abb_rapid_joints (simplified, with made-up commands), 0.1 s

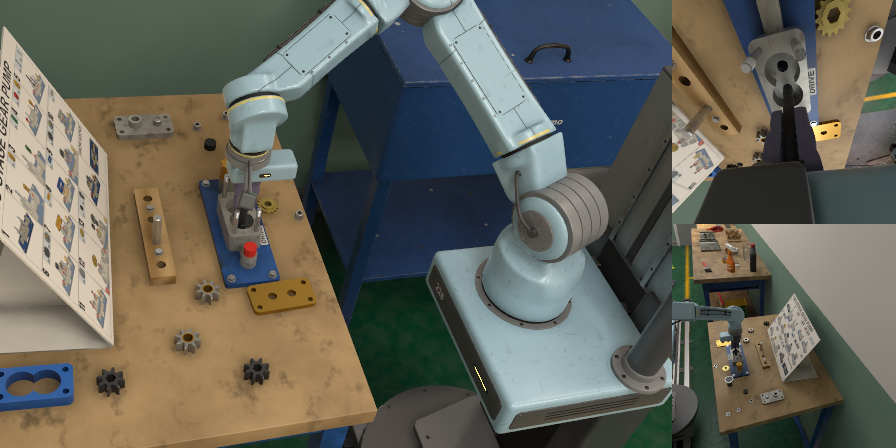R joints -113 -56 -111 107 -81 75 96, 510 -195 93, 0 0 -100, -100 0 0, 11. Torso joints 524. Camera 821 788 1071, -32 -65 -69, -94 28 17
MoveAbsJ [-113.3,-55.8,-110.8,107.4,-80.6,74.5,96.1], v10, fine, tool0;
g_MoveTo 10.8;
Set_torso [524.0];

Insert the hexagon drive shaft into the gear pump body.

MoveAbsJ [-113.5,-56.4,-111.3,107.7,-81.2,73.8,96.9], v50, fine, tool0;
g_MoveTo 0.0;
